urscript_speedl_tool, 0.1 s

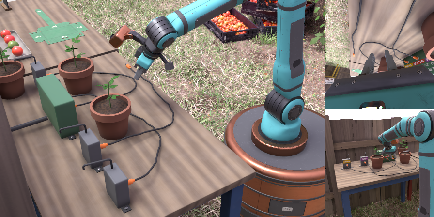R -105 726 1294, -39 86 33, -39 17 -91, 30. Camera 1661, -1 57 82, 100 2 0

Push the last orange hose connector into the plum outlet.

speedl(in_tool([-0.096, -0.154, 0.128, 0.13, 0.10, 0.48]), a=5)
rq_move(187)
